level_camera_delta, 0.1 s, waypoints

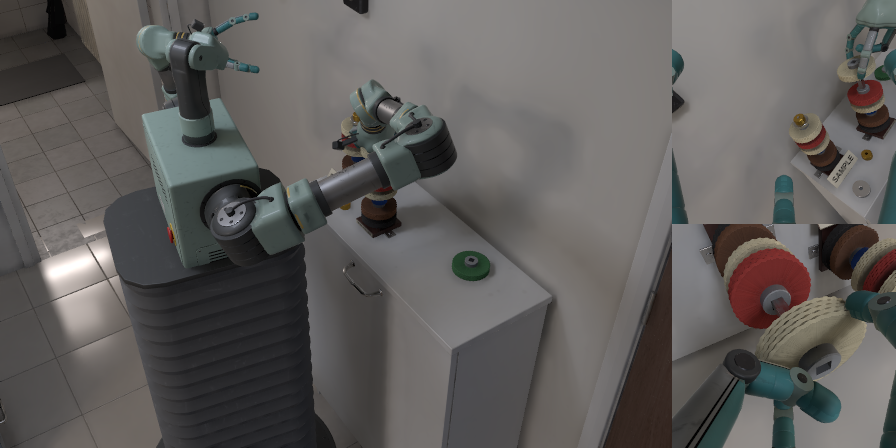R 76 1072 1539, 9 89 45, 17 -46 87, 78, tips 0 28 100, 49 27 147, -49 28 147. L -226 885 1720, 99 7 -11, -11 -1 -99, 142, tips 0 82 147, 71 -41 147, -71 -41 147. Base. Camera 1307, -1 64 77, 100 2 0

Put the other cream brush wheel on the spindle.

R501509498500501500484t500500500i478497499m522497499 L500500500500500500500 B500500500
